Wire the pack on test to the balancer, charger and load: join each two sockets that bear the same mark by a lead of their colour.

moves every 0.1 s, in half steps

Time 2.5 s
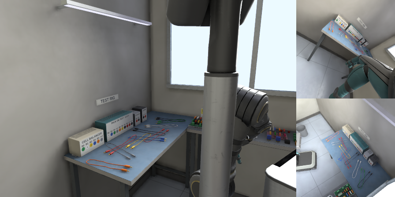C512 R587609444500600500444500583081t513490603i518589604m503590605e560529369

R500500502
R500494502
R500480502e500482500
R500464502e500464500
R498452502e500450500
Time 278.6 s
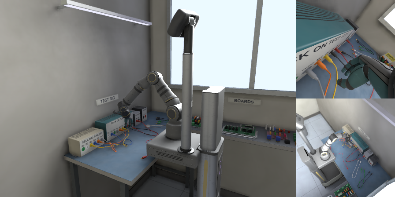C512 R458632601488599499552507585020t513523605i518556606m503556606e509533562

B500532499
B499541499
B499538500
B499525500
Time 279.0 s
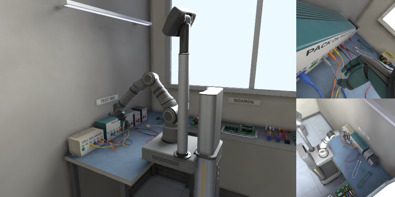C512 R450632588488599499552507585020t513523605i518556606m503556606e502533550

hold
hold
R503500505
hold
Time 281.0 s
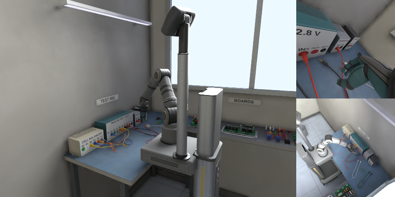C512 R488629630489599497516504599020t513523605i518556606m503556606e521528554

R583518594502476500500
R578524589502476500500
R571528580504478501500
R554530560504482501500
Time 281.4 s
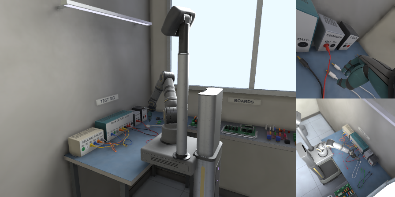C512 R502633645490599497502503600020t513523605i518556606m503556606e530534564

R535528541502486500500
R519524522500490500500
R508518512
hold
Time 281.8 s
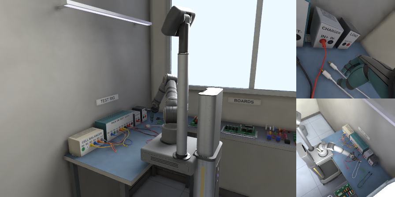C512 R505637649490599496496503600020t513523605i518556606m503556606e535539569

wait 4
R498500500
hold
R496500499
hold
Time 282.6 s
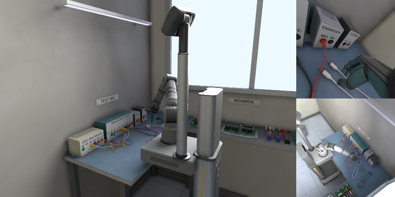C512 R505638649490599497496503600020t513523605i518556606m503556606e535539570

R498500500
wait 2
R490512500
R478526498502498500500
R468542498
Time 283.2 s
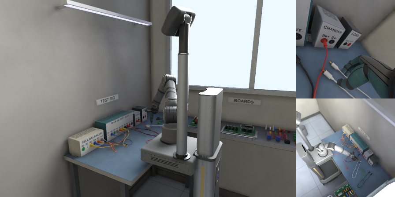C512 R504640649490599497496503600020t513523605i518556606m503556606e532540570

R465548500
R474546499
R484538501
R494532501
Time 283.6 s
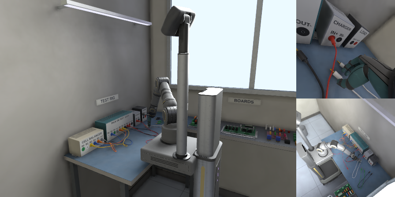C512 R499648649489599497495502600020t513523605i518556606m503556606e522544572

R498526502
R500516500
hold
hold
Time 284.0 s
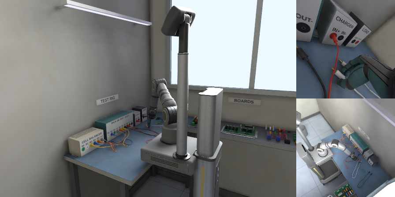C512 R499650649489599498495502600019t513523605i518556606m503554604e518546572

R500508498i500499500
hold
Rt500503500i500496500m500499501
Rt500505500i500494500m500497501
Rt500505500i500493500m500497501
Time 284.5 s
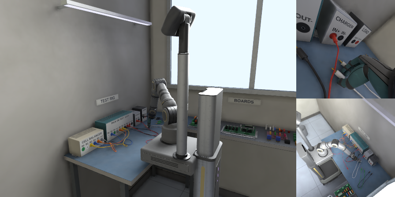C512 R499650650489599498495501600016t513525605i518554606m503553605e517546572

Rt500505500i500492499m500496501
Ri500493500
Rt500500499i500498499m500495500
Rt500500499m500495500
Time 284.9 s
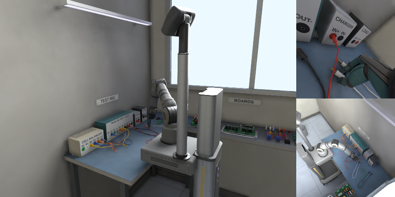C512 R499650650490599498495501600011t513527605i518549607m503552605e517546572

Rm500495500
Rm500496500
Rt500501500m500496501
Rm500496501
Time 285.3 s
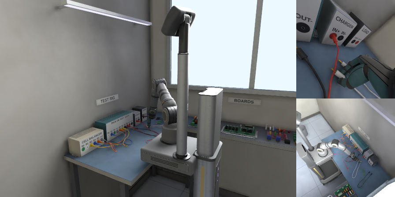C512 R499650650490599498495501600010t513526605i518549605m503548605e517546572

Rm500496500
Rt500503500m500499500
Rt501510497i499494498m500498499
Rt502518494i499490496m501496498
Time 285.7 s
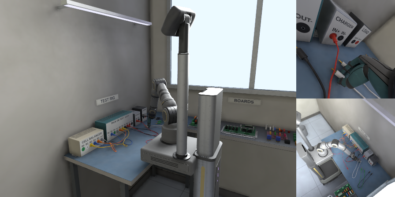C512 R499650650490599498495501600009t513526605i518548605m503547605e517546572

Rt502521492i499487495m501493497
R501506494
R510490490
R520470481498502500500
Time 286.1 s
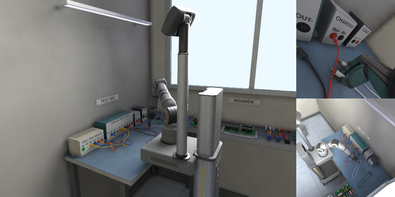C512 R499650649490599498495502600007t513528604i519548605m504547605e518545572

R529438464498506500500
R527416442498508500500t501513496i498491497m500495498
R512410419500512502500t502514495i498491496e527416417
R493416403500516502500t502516494i499489495m500494497e509422404
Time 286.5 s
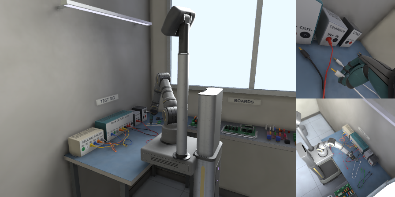C512 R503638640489599498500502600007t513528604i518548605m504547605e524534563

R472430395498520502500t502518493i499488495e494434397
R456442391498522502500t502519493i499487495m500493497e493446399
R445456389498522502500
R434466389498522502500
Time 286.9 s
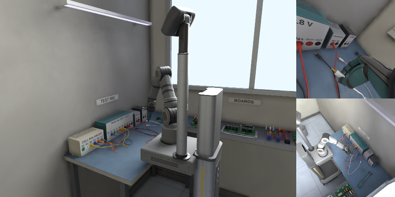C512 R497626622487599499512503599006t513528604i517548605m503546605e523523545

R428476392498522502500
R421482395498522502500
R417490398498522502500
R412496401498522502500
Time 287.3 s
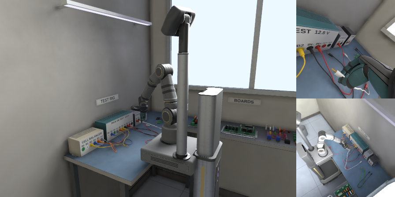C512 R484622603486599500525503597006t513528604i517547605m503546605e522520535

R407502406498522502500t502516494i500489495m500495497
R404510410500522502500t502514495i500491496m500495498
R401518415500522502500t501513496m500496498
R398526421500522502500t502515495
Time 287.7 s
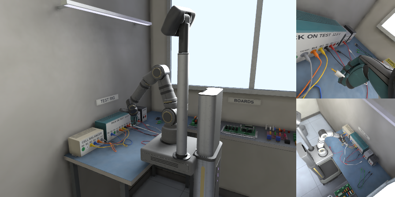C512 R467624587485599502538504592007t512528604i518547605m503547605e516522534

R396534431498520502500
R394544443498520502500t502517494i499490496m501495497
R398554458500516502500t502519493i499489495m501494497
R405560473500514502500i498488495
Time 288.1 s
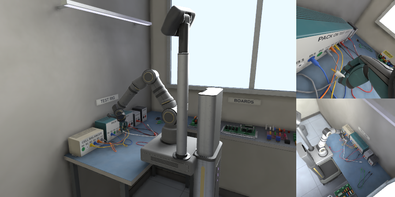C512 R449631576485599503549505587007t512528604i519547605m503547605e501529538

R425554489500510502500i498488495
R447542501500508502500e452548520
R468528507
R482518507t503516494i500490496
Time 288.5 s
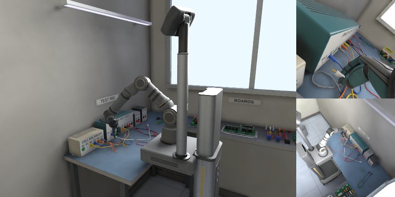C512 R438639575485599504554505584007t512528604i517547605m504547605e490539541

Rt502513496i500492497m500495498
hold
hold
hold
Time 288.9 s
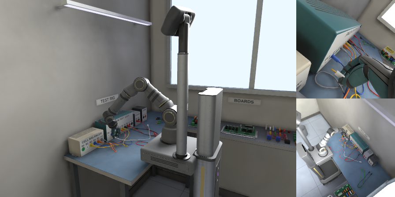C512 R437640575484599504554505584007t512527604i518547605m503546605e489540542

hold
hold
R502500502
hold
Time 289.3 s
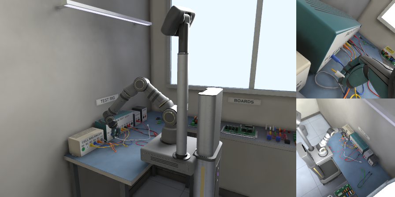C512 R437640575484599504554505584007t512527604i518547605m503546605e489540542

hold
R495498507500502500500
R488498510
R481498515498504498500
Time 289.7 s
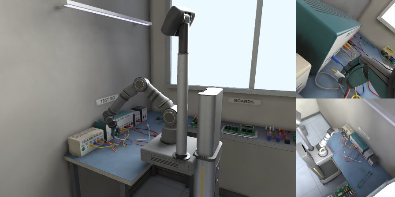C512 R436640576484599504554505584007t512527604i518547605m503546605e489540542

R481498515
R481500515
R484500511
R486500510
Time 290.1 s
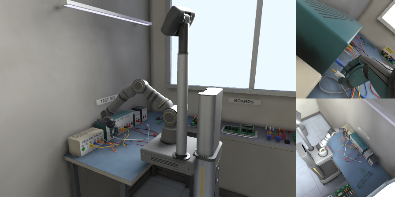C512 R433640578485599504556505583007t512527604i518547605m503546605e487543543

R486498508
R488498508
R488498508t503515495i499491497
R488498508t504517494i499490496m501494497
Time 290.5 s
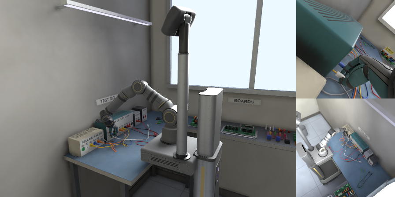C512 R431640579486599504556505583007t511528604i518548605m503547605e486545544

Rt505518493i499488495
R489498504500500502500t506519493m501492496
Rm501491496
hold
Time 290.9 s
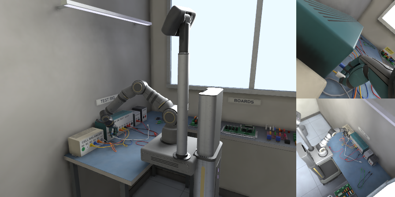C512 R431640580486599503556505583007t510529604i517548605m503548606e486545544

R489498504
R494498501
R503498496
R510498492
R516498489
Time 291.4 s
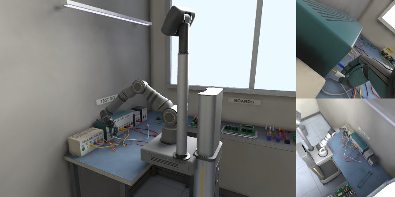C512 R432640579485599504556505583006t512528604i517548605m504547605e486544543

R518500489
Rt503513495i500491496m500495497
Rt503513496
hold
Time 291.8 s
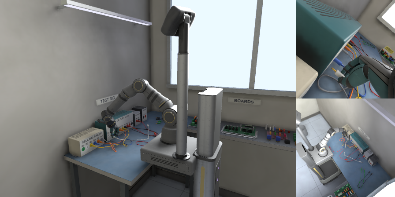C512 R434640578485599504556505583007t514528604i518548605m504546605e487542543

Rt502514495i499491497m500496498
hold
R500498502500498500500
R500498502502494502500
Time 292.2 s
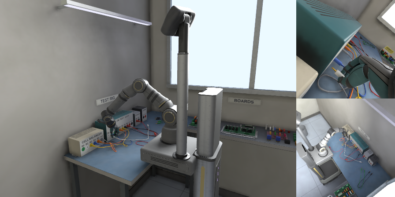C512 R434640578485599504556505583007t514528604i517548605m503546605e488542543

R498498502502490502500t501513495
R498500502501488504500
R495500503502490502500
R493500507
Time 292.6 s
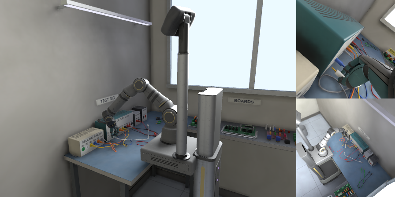C512 R433640578483599504550505586007t514528604i517548605m503546605e488541542

R488498510t500513496
R486500510
R488500510
R488500508
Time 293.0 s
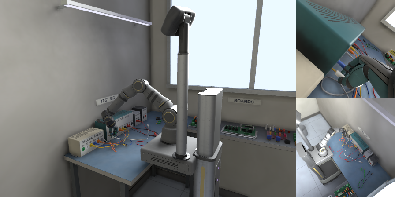C512 R431640579483599504549505587007t513528604i517548605m503546605e487542543

hold
R493498503
Rt501516495i500490496
Rt502518494i500488495m500495498
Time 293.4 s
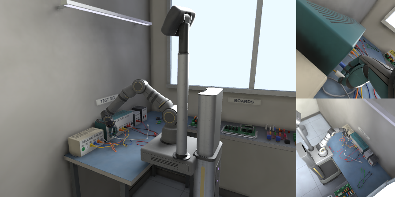C512 R430640580484599504550505587007t512528604i517548605m503546605e487543543

Rt502519493
hold
R493498503t503524489i499484492m501492496
R489498506t503525489i499483492
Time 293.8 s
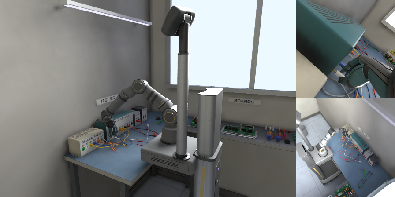C512 R430640580484599504550505587006t513529604i521547605m503546605e487543543

R484498507
R484498507t503527488i497482492m501490496
R484498507
R484498507
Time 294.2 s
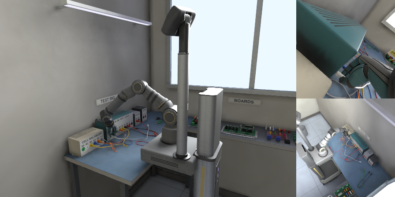C512 R429640581484599504550505587006t511530604i514548605m502547606e486544543

R482498507
R481498507
R481498507
R485500503
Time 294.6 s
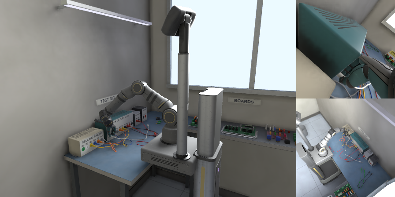C512 R427640581484599504550505587005t511530604i514548605m501547606e485545544

R487502504
R491502505
R495502505
R501502504
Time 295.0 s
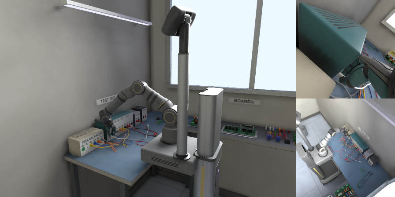C512 R428640581484599504550505587005t511530604i514548605m501547606e485545543

R506502503
R508502501
R508502499
hold
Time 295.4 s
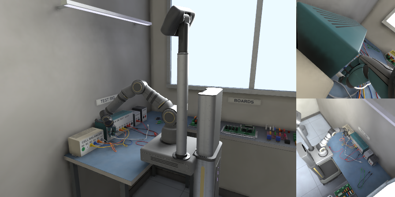C512 R428640581483598504549505587005t512529604i515548605m502546606e486544543

hold
R504500501t502526488m502492495
Rt501513496i501491497m501496498
R502498502t500499500i500501500m499500500
R504496501m499501500
R509494497t500499500i499502500m500502500
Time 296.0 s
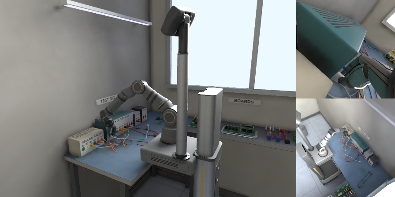C512 R428640581483598504549505587009t513527605i515549606m502547606e486544543

R513482494t500499500i499502500m500502500e516484503
R520472489498500500500t500497500i499503500m500504500
R536466480496502497500t500494500i501506500m500508500
R555470467493502493500t500496500i502505500m501507500
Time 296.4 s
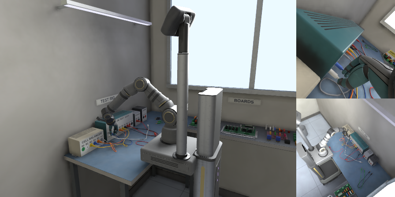C512 R432636579483599503550506587015t513524605i514552606m502551606e490540543

R557476465493504493500t500498500i503503500
R548482472493502495500
R529490485i502500500
Rm501500500
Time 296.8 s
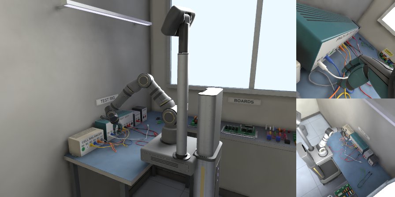C512 R440633574487599500551507586021t513522605i517555606m503556606e495534541

Rt500501500
hold
hold
B500495500
B500483500
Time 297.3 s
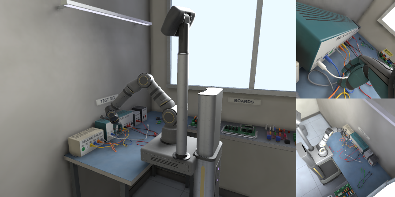C512 R441632574487599500551507586020t513523605i518555606m504556606e496534541

B500469500
B499460500
B499462500
B500475500
